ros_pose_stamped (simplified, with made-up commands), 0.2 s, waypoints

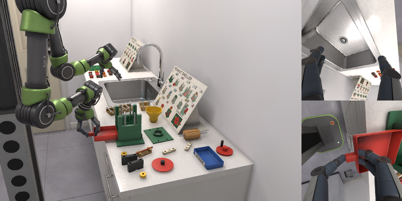R 226 -32 40, 22 -2 -97, 97 -9 22, 24, tips 0 -22 144, 12 19 146, -12 19 146. L 433 519 149, 32 27 -91, -76 65 -7, 126, tips 0 75 145, 12 -74 147, -12 -74 147. Base. Camera 124 -1182 709, 31 86 -39, 94 -33 3
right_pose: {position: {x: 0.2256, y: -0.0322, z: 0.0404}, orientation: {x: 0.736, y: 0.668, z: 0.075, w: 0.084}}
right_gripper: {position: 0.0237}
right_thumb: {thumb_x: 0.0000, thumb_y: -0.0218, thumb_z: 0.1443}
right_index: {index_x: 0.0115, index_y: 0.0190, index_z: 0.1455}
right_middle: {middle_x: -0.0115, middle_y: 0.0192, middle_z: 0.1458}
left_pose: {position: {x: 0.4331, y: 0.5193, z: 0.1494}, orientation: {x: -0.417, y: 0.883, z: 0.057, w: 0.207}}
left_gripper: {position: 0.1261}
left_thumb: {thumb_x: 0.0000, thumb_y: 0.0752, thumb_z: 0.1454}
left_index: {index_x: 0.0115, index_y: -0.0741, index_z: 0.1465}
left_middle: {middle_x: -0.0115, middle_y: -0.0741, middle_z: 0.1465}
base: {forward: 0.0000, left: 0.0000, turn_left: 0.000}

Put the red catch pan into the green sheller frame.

right_pose: {position: {x: 0.2364, y: -0.0330, z: 0.0401}, orientation: {x: 0.735, y: 0.668, z: 0.075, w: 0.085}}
right_gripper: {position: 0.0092}
right_thumb: {thumb_x: 0.0000, thumb_y: 0.0030, thumb_z: 0.1344}
right_index: {index_x: 0.0115, index_y: 0.0026, index_z: 0.1393}
right_middle: {middle_x: -0.0115, middle_y: 0.0007, middle_z: 0.1385}
left_pose: {position: {x: 0.4331, y: 0.5193, z: 0.1493}, orientation: {x: -0.417, y: 0.883, z: 0.057, w: 0.207}}
base: {forward: 0.0001, left: 0.0000, turn_left: 0.000}
